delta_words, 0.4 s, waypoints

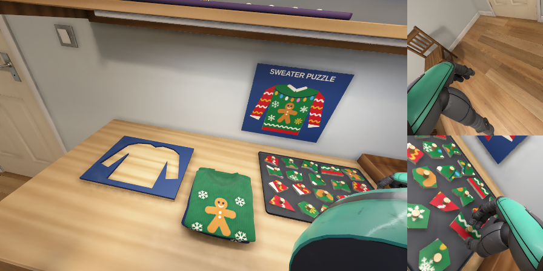R 643 431 342, 0 100 1, -24 -1 97, 22, tips 15 28 124, 24 65 125, 6 65 125, -10 40 66, -21 39 60. L -563 329 -186, 0 100 1, 85 0 -53, 96, tips 15 12 123, 21 -106 124, 4 -106 125, -13 -107 122, -28 -104 102. Base. Head -34 27. Camera 495, 5 56 83, 100 -8 0

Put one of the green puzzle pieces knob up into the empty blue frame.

R right 3 down 17 away 18t500500500i500500500m500501500r500500500l500500500 L right 0 B500500500
